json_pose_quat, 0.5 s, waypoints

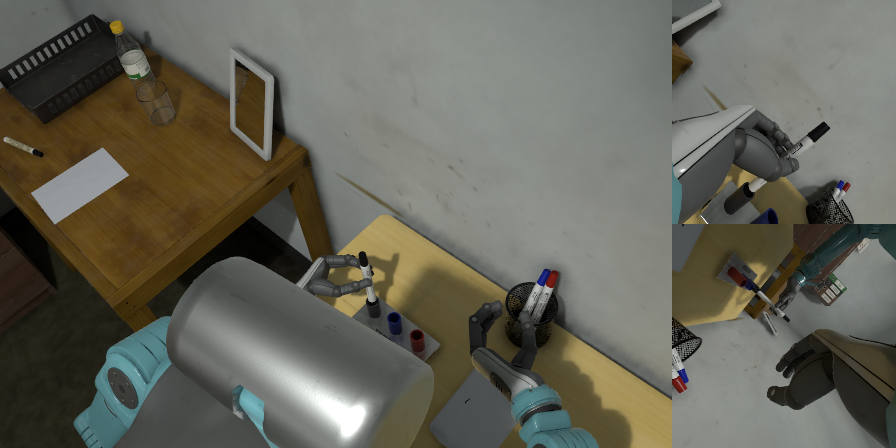R 461 -33 966, 96 28 -4, -29 96 -5, 25, tips 15 27 124, 21 66 125, 4 66 125. L 456 247 859, 53 -85 1, -85 -53 0, 11, tips 15 -33 124, 21 -58 125, 5 -59 125. Base. Camera 1 -228 1836, 42 47 -78, 60 -79 -16
{"right": {"position": [0.461, -0.033, 0.966], "rotation": [0.689, -0.120, 0.709, 0.084], "gripper": 0.025, "thumb": [0.015, 0.027, 0.124], "index": [0.021, 0.066, 0.125], "middle": [0.004, 0.066, 0.125]}, "left": {"position": [0.456, 0.247, 0.859], "rotation": [0.344, 0.615, -0.342, 0.622], "gripper": 0.011, "thumb": [0.015, -0.033, 0.124], "index": [0.021, -0.058, 0.125], "middle": [0.005, -0.059, 0.125]}, "base": [0.000, 0.000, 0.000]}

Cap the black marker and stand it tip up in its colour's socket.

{"right": {"thumb": [0.015, 0.026, 0.124], "middle": [0.004, 0.067, 0.125]}, "left": {"position": [0.456, 0.247, 0.844], "rotation": [0.347, 0.615, -0.340, 0.621], "gripper": 0.000, "thumb": [0.016, -0.045, 0.120], "index": [0.020, -0.052, 0.123], "middle": [0.005, -0.053, 0.123]}}
